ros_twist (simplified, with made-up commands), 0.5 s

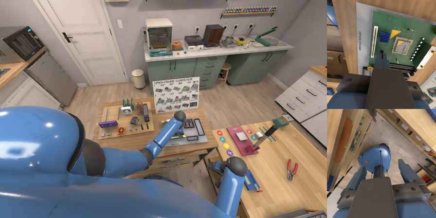R 300 -240 956, 0 0 -100, -26 -97 0, 94. L 495 59 909, 0 0 -100, 89 45 0, 2. Base. Head 20 52. Camera 101 26 1703, 58 21 -79, 34 -94 0

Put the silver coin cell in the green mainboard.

right_twist: {linear: {x: 0.000, y: 0.000, z: 0.000}, angular: {x: 0.00, y: 0.00, z: 0.00}}
right_gripper: {position: 0.094}
left_twist: {linear: {x: 0.000, y: -0.001, z: -0.017}, angular: {x: 0.00, y: 0.00, z: 0.00}}
left_gripper: {position: 0.000}
cmd_vel: {linear: {x: 0.000, y: 0.000}, angular: {z: 0.000}}
head: {pan: 0.00, tilt: 0.00}
